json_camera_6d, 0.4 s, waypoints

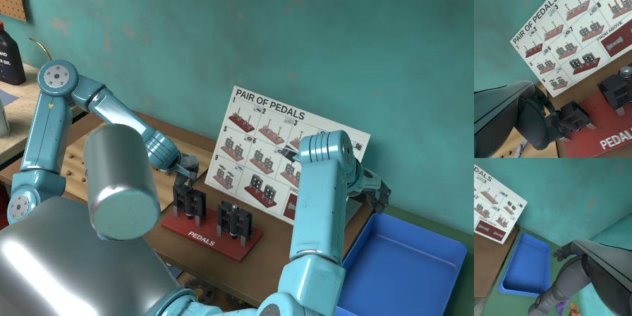R 212 107 1030, -1 80 61, 83 -33 45, 96, tips 15 -12 123, 21 106 124, 4 106 125. L -127 81 1464, -1 80 61, -36 56 -74, 1, tips 17 -34 106, 18 -58 108, 6 -44 67. Base. Camera 1067, 1 -80 -60
{"right": {"position": [0.212, 0.107, 1.030], "rotation": [-0.560, -0.508, 0.655, 0.829, -0.331, 0.451], "gripper": 0.096, "thumb": [0.015, -0.012, 0.123], "index": [0.021, 0.106, 0.124], "middle": [0.004, 0.106, 0.125]}, "left": {"position": [-0.127, 0.081, 1.464], "rotation": [0.933, 0.223, -0.283, -0.360, 0.563, -0.744], "gripper": 0.001, "thumb": [0.017, -0.034, 0.106], "index": [0.018, -0.058, 0.108], "middle": [0.006, -0.044, 0.067]}, "base": [0.000, 0.000, 0.000]}

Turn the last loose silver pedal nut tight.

{"right": {"position": [0.213, 0.107, 1.031], "rotation": [-0.559, -0.507, 0.656, 0.829, -0.331, 0.451], "gripper": 0.096, "thumb": [0.015, -0.012, 0.123], "index": [0.021, 0.106, 0.124], "middle": [0.004, 0.106, 0.125]}, "left": {"position": [-0.125, 0.082, 1.465], "rotation": [0.387, 0.562, -0.731, -0.922, 0.226, -0.314], "gripper": 0.000, "thumb": [0.020, -0.054, 0.095], "index": [0.022, -0.039, 0.095], "middle": [0.006, -0.044, 0.064]}, "base": [0.000, 0.000, 0.000]}
